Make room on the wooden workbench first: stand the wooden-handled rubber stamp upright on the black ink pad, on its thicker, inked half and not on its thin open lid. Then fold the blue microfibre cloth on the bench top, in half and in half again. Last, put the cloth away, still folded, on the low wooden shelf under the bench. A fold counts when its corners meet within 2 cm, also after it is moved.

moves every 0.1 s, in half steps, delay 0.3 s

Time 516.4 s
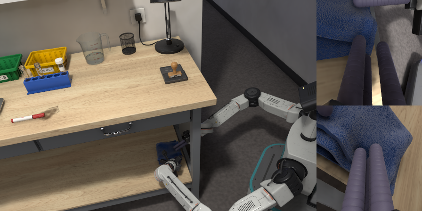C540 R496834539415549480453413486008e634783599 L504834520540547579565425512020e545807397

L499494509
L500494508499500498500
L502496508
hold
L501498502
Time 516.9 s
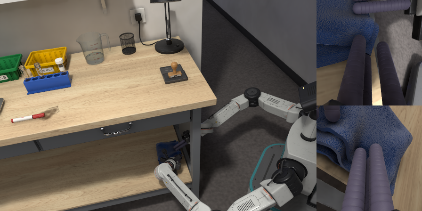C540 R496834539415549480453413486008e634783599 L504834522539547579565425512020e544807398

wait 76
R502498499
R504492499
R515488502
R526486504
R533486507
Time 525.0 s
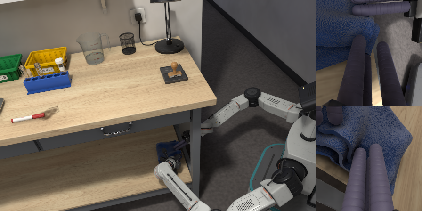C540 R496834539416549480453413486008e634782599 L504833523540547579565425512020e544807399

R533486507500500500510
R528488502505500503504
R520488492509500503530
R513490481514500506500e497510497
R506488477517500509535
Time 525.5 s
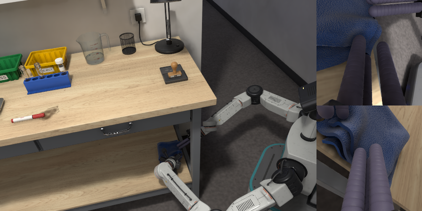C540 R503831540416550480452413486008e639780603 L504833523540547579565425512020e544807399

R500492481513500509500
R500492487508500506500
R501496496505500503500
hold
hold
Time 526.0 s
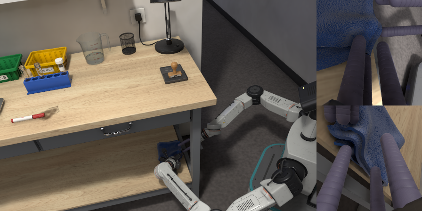C540 R506828536413547485458413475047e639782603 L504833523540547579565425512020e544807399

hold
R499504498502500501500
R497508497507500502500
R494512495509500501500
R493510496509500501500
R489508497
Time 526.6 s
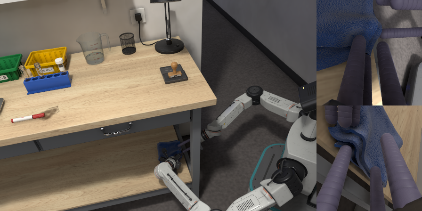C540 R505829535412546487459413472047e638782602 L504833523540547579565425512020e544807399

R486502496502500501500
R490502495
R493504498
R496506495
R500504492
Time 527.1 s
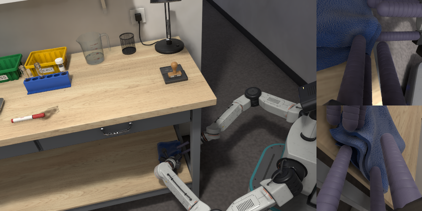C540 R503831534412546489460415467047e635783599 L504833523540547579565425512020e544807399

R501502491
R503500491
hold
R501500498
hold
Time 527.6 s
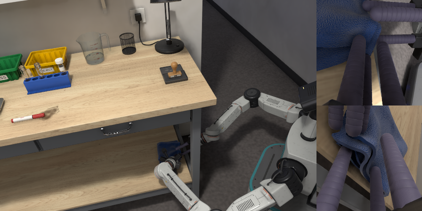C540 R502833533412545490460415467047e634784598 L504833523540547579565425512020e544807399

hold
L500498500497502497500
L501498502494502494500
L501498502488504489500
L501500502483506486500
L501500504482506482500
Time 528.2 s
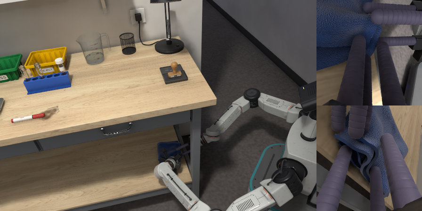C540 R502833532412545490460414467047e634784598 L504833523541547578564424512020e543807400

L499500504482504481503
L499500504480504481500e487492548
L501502504480502483500
L501502502486502488500
L501500502492500494500
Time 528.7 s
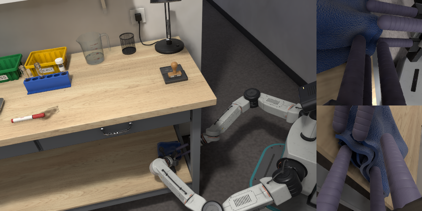C540 R502833532412545490460414467047e634784598 L504834524551551569553418521020e539803409

L502502501495500497500
hold
hold
R502498499
R502494501500500500504
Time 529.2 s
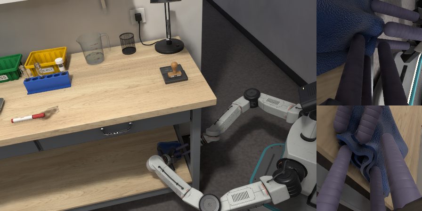C540 R502833532411545490460414467047e634784598 L504834525557553563545416530023e538801416

R508490506498500501500
R513490509498500499504
R516490510498500499500
R516488512496500499510
R509484516494500500500
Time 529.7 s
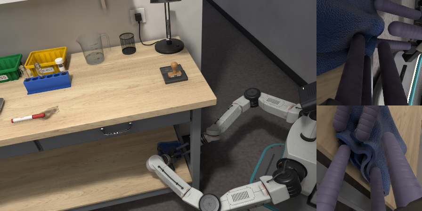C540 R503832532412545489460414468054e634784599 L504834525557553563545416530023e537801416

R502480520491500499510
R498478521489500497500
R498476520489500497507e514494510
R497478518491500499500
R496482516493500498500
